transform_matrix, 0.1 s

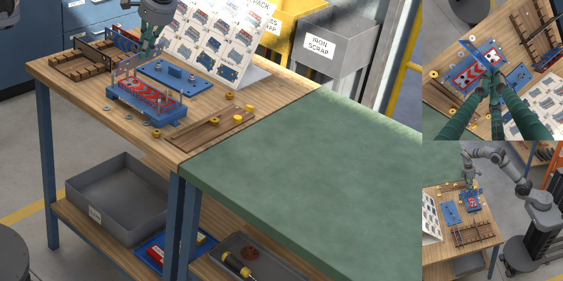R 507 -315 1026, 0 29 -96, -12 95 29, 9. Base. Camera -554 -1477 1812, 64 52 -57, 68 -73 10
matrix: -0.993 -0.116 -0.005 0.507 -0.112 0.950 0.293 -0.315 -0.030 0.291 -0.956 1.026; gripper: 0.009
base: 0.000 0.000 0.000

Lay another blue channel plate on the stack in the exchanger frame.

matrix: -1.000 -0.022 -0.002 0.498 -0.021 0.951 0.308 -0.335 -0.005 0.308 -0.952 1.003; gripper: 0.000
